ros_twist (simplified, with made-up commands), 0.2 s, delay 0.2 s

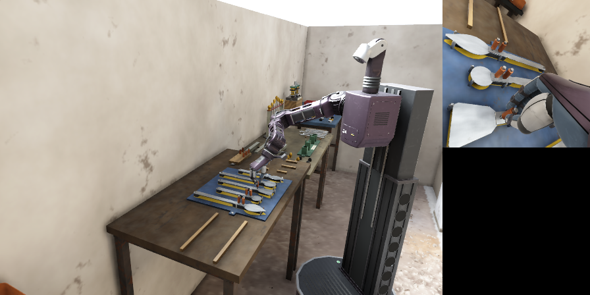R 504 -66 882, 0 0 -100, 98 19 0, 3, tips 13 30 104, 20 47 105, 4 44 105, -9 36 47, -18 35 43. Base. Camera 922 1104 1462, -20 -93 -32, -98 20 1

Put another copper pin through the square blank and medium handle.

twist: {linear: {x: -0.003, y: 0.002, z: -0.019}, angular: {x: 0.00, y: 0.00, z: 0.00}}
gripper: {position: 0.000}
thumb: {thumb_x: 0.000, thumb_y: 0.000, thumb_z: 0.000}
index: {index_x: 0.000, index_y: 0.000, index_z: 0.000}
middle: {middle_x: 0.000, middle_y: 0.000, middle_z: 0.000}
ring: {ring_x: 0.000, ring_y: 0.000, ring_z: 0.000}
little: {little_x: 0.000, little_y: 0.000, little_z: 0.000}
cmd_vel: {linear: {x: 0.000, y: 0.000}, angular: {z: 0.00}}
